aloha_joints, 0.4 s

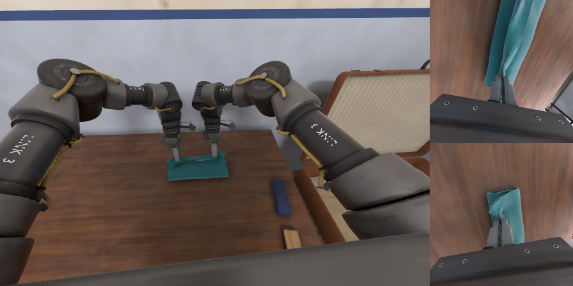R joints 97 -9 -128 57 -71 48 61, 528 -45 198, -39 -1 -92, -92 -4 39, 4. L joints 100 5 -126 72 -67 41 67, 520 123 198, -39 -1 -92, -92 -3 39, 4. Torso joints 697. Base. Head -6 49. Camera 128 -8 730, 66 -7 -75, -10 -100 0
[1.739, 0.084, -2.208, 1.262, -1.172, 0.712, 1.177, 0.04, 1.699, -0.157, -2.241, 0.993, -1.239, 0.833, 1.069, 0.04, 0.697, 0.000, 0.000, 0.000, -0.100, 0.851]

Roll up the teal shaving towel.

[1.666, -0.028, -2.346, 1.020, -1.185, 0.900, 1.040, 0.00, 1.629, -0.286, -2.526, 0.763, -1.143, 1.126, 0.989, 0.00, 0.697, 0.000, 0.000, 0.000, -0.099, 0.851]
